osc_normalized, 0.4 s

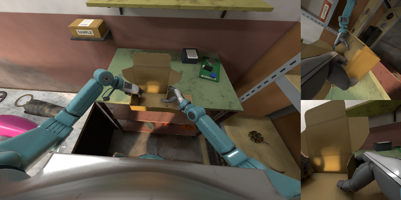R 520 -59 815, 27 79 -55, 95 -13 27, 56, tips 27 13 124, 22 84 125, 4 84 125. L 494 126 834, 27 -1 -96, -8 100 -3, 22, tips 15 -31 123, 21 -68 124, 4 -68 125. Base. Head 4 57. Camera 140 5 1339, 54 4 -84, 7 -100 0

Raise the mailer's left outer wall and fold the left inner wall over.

[-0.005, 0.005, -0.002, 0.000, 0.000, 0.000, -0.27, 0.000, 0.000, 0.000, 0.000, 0.000, 0.000, 0.000, 0.000, 0.000, 0.014, 0.046, -0.076, 0.062, -0.208, 0.004, 0.47, -0.026, 0.207, 0.088, 0.007, -0.148, 0.051, -0.004, -0.077, 0.025, 0.000, 0.000, 0.000, 0.000, 0.000]
